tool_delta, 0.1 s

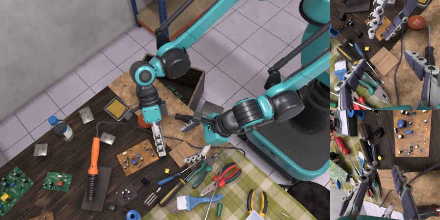R -82 914 347, 15 79 -59, -8 61 79, 37. L 0 907 348, -64 77 -3, -5 0 100, 93. Camera 987, -7 88 47, 100 8 0

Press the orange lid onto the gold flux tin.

R503504466490498482513 L511504461500500500522
